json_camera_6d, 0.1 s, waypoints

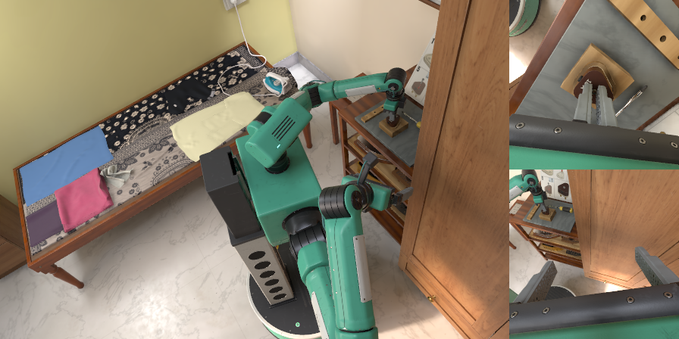R 324 36 953, 69 -16 70, 71 29 -64, 110. L 594 -227 1651, 23 58 78, 52 -75 40, 7. Base. Camera 1391, -23 -58 -78
{"right": {"position": [0.324, 0.036, 0.953], "rotation": [0.103, -0.944, -0.313, 0.715, 0.289, -0.637], "gripper": 0.110}, "left": {"position": [0.594, -0.227, 1.651], "rotation": [-0.819, -0.319, 0.476, 0.524, -0.753, 0.398], "gripper": 0.007}, "base": [0.000, 0.000, 0.000]}

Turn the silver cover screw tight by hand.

{"right": {"position": [0.324, 0.036, 0.953], "rotation": [0.103, -0.944, -0.314, 0.708, 0.291, -0.643], "gripper": 0.110}, "left": {"position": [0.594, -0.227, 1.650], "rotation": [-0.748, -0.414, 0.519, 0.623, -0.707, 0.334], "gripper": 0.000}, "base": [0.000, 0.000, 0.000]}
